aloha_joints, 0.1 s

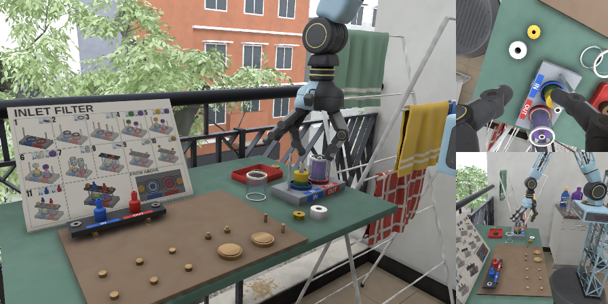R joints -5 28 5 128 -6 24 -12, 551 83 163, 0 0 -100, 89 45 0, 51, tips 0 -38 176, 30 125 157, 0 36 178, -30 125 157. Torso joints 586. Base. Camera -64 698 386, 83 -48 -27, -50 -87 2
[-0.095, 0.495, 0.085, 2.237, -0.102, 0.414, -0.204, 0.34, 0.000, -0.038, 0.176, 0.030, 0.125, 0.157, 0.000, 0.036, 0.178, -0.030, 0.125, 0.157, 0.586, 0.000, 0.000, 0.000]

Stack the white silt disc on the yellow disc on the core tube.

[-0.122, 0.512, 0.097, 2.310, -0.152, 0.326, -0.248, 0.34, 0.000, -0.038, 0.176, 0.030, 0.125, 0.157, 0.000, 0.036, 0.178, -0.030, 0.125, 0.157, 0.586, 0.000, 0.000, 0.000]
